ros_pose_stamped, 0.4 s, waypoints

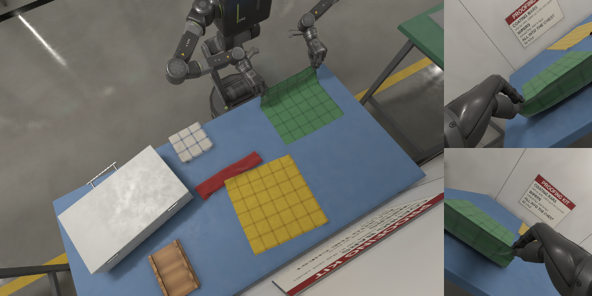R 434 -132 946, 48 10 -87, 87 9 49, 0, tips 15 44 125, 24 50 126, 6 49 126, -10 43 56, -22 42 51. L 437 185 946, 48 -10 -87, -87 10 -49, 0, tips 14 -40 124, 23 -47 124, 7 -47 125, -11 -43 56, -22 -42 51. Base. Camera 1008 -604 2019, -36 13 -92, 48 87 -6
right_pose: {position: {x: 0.4337, y: -0.1323, z: 0.9460}, orientation: {x: 0.644, y: 0.722, z: 0.205, w: 0.150}}
right_gripper: {position: 0.0000}
right_thumb: {thumb_x: 0.0154, thumb_y: 0.0438, thumb_z: 0.1253}
right_index: {index_x: 0.0238, index_y: 0.0502, index_z: 0.1257}
right_middle: {middle_x: 0.0065, middle_y: 0.0488, middle_z: 0.1263}
right_ring: {ring_x: -0.0102, ring_y: 0.0433, ring_z: 0.0558}
right_little: {little_x: -0.0220, little_y: 0.0419, little_z: 0.0506}
left_pose: {position: {x: 0.4374, y: 0.1848, z: 0.9462}, orientation: {x: -0.642, y: 0.724, z: -0.202, w: 0.151}}
left_gripper: {position: 0.0000}
left_thumb: {thumb_x: 0.0139, thumb_y: -0.0403, thumb_z: 0.1240}
left_index: {index_x: 0.0231, index_y: -0.0466, index_z: 0.1245}
left_middle: {middle_x: 0.0065, middle_y: -0.0470, middle_z: 0.1252}
left_ring: {ring_x: -0.0105, ring_y: -0.0428, ring_z: 0.0560}
left_little: {little_x: -0.0220, little_y: -0.0418, little_z: 0.0511}
base: {forward: 0.0000, left: 0.0000, turn_left: 0.000}

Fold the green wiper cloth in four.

right_pose: {position: {x: 0.4648, y: -0.1381, z: 0.9660}, orientation: {x: 0.657, y: 0.730, z: 0.155, w: 0.105}}
right_thumb: {thumb_x: 0.0191, thumb_y: 0.0754, thumb_z: 0.1105}
right_index: {index_x: 0.0190, index_y: 0.0332, index_z: 0.1184}
right_middle: {middle_x: 0.0037, middle_y: 0.0334, middle_z: 0.1167}
right_ring: {ring_x: -0.0102, ring_y: 0.0437, ring_z: 0.0553}
right_little: {little_x: -0.0216, little_y: 0.0419, little_z: 0.0506}
left_pose: {position: {x: 0.4733, y: 0.1878, z: 0.9662}, orientation: {x: -0.652, y: 0.734, z: -0.155, w: 0.106}}
left_thumb: {thumb_x: 0.0186, thumb_y: -0.0684, thumb_z: 0.1101}
left_index: {index_x: 0.0188, index_y: -0.0333, index_z: 0.1184}
left_middle: {middle_x: 0.0043, middle_y: -0.0328, middle_z: 0.1163}
left_ring: {ring_x: -0.0107, ring_y: -0.0431, ring_z: 0.0558}
left_little: {little_x: -0.0214, little_y: -0.0412, little_z: 0.0507}
base: {forward: -0.0001, left: -0.0009, turn_left: 0.000}
